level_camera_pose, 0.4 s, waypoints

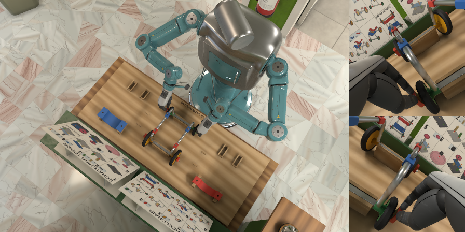R -31 1720 631, 9 99 -12, -63 -4 -77, 0, tips 15 36 123, 16 56 125, 7 45 63. L 144 1720 502, -13 99 6, 55 2 84, 0, tips 15 -36 124, 16 -56 126, 7 -44 70. Base. Camera 1808, 1 95 32, 100 -1 0
R492930408509599488437496423000t500500500i500500500m500500500 L536930376487599506555502584000t500500500i500500500m500500500 B500500500

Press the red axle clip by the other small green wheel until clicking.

R492934408510599490437498423000t501508498i501491497 L536934376488599507555501584000t501491497i502511496m500500498
